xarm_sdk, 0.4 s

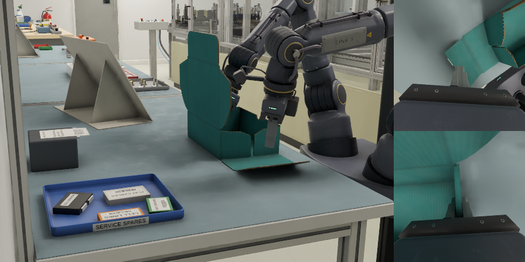R 498 -156 28, 49 0 -87, 0 -100 0, 12. L 510 240 86, -2 -24 -97, -62 -76 20, 0. Base. Camera 1065 1224 397, -35 -90 -25, -93 36 0
right.set_servo_cartesian([497.7, -156.4, 28.1, -179.7, -29.3, -0.2])
right.set_gripper_position(91)
left.set_servo_cartesian([510.0, 240.3, 86.5, 168.4, -7.8, -37.4])
left.set_gripper_position(0)
base.move(0.0, 0.0, 0.0)

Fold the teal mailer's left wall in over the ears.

right.set_servo_cartesian([500.1, -158.2, 23.6, -179.9, -29.8, -0.3])
right.set_gripper_position(90)
left.set_servo_cartesian([509.7, 282.6, 61.9, 163.8, -7.5, -19.5])
